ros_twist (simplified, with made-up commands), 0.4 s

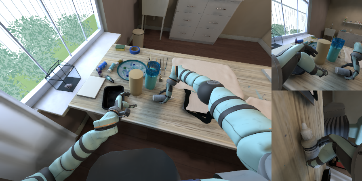R 495 -221 24, 7 54 -84, -100 7 -4, 60, tips 12 3 105, 18 75 106, 3 76 105. L 401 -15 177, 36 -75 -56, -92 -40 -6, 60, tips 13 -3 105, 17 -76 105, 3 -76 105. Camera 118 -7 632, 60 -6 -80, -9 -100 1

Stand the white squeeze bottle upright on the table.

right_twist: {linear: {x: 0.000, y: 0.000, z: 0.000}, angular: {x: 0.00, y: 0.00, z: 0.00}}
right_gripper: {position: 0.053}
right_thumb: {thumb_x: 0.000, thumb_y: 0.008, thumb_z: 0.000}
right_index: {index_x: 0.000, index_y: -0.011, index_z: 0.000}
right_middle: {middle_x: 0.000, middle_y: -0.011, middle_z: 0.000}
left_twist: {linear: {x: 0.000, y: 0.000, z: 0.000}, angular: {x: 0.00, y: 0.00, z: 0.00}}
left_gripper: {position: 0.060}
left_thumb: {thumb_x: 0.000, thumb_y: 0.000, thumb_z: 0.000}
left_index: {index_x: 0.000, index_y: 0.000, index_z: 0.000}
left_middle: {middle_x: 0.000, middle_y: 0.000, middle_z: 0.000}
